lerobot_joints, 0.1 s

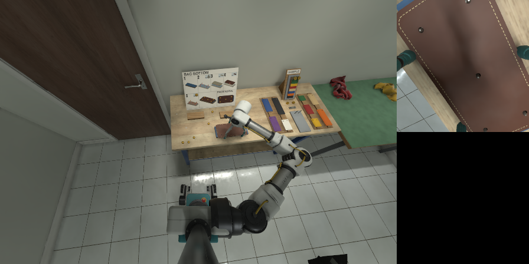R joints 84 54 -75 113 86 -99 109, 567 -260 869, -2 -2 -100, 62 -79 0, 144, tips 0 -76 201, 75 42 199, -65 35 202. Torso joints 277. Base. Camera 126 -8 1780, 44 1 -90, 1 -100 0
{"j1.pos": 83.6, "j2.pos": 54.0, "j3.pos": -75.2, "j4.pos": 112.7, "j5.pos": 85.6, "j6.pos": -99.0, "j7.pos": 109.5, "grip.pos": 82, "thumb_x.pos": 0.0, "thumb_y.pos": -76.4, "thumb_z.pos": 201.1, "index_x.pos": 74.8, "index_y.pos": 41.7, "index_z.pos": 199.4, "middle_x.pos": -64.6, "middle_y.pos": 34.7, "middle_z.pos": 201.9, "t1.pos": 276.9, "forward.pos": 0.0, "left.pos": 0.0, "turn_left.pos": 0.0}

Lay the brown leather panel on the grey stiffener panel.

{"j1.pos": 83.3, "j2.pos": 54.1, "j3.pos": -75.3, "j4.pos": 112.9, "j5.pos": 85.3, "j6.pos": -98.6, "j7.pos": 109.5, "grip.pos": 74, "thumb_x.pos": 0.0, "thumb_y.pos": -71.3, "thumb_z.pos": 201.9, "index_x.pos": 58.7, "index_y.pos": 31.4, "index_z.pos": 202.6, "middle_x.pos": -55.3, "middle_y.pos": 35.0, "middle_z.pos": 202.9, "t1.pos": 276.9, "forward.pos": 0.0, "left.pos": -0.1, "turn_left.pos": 0.0}
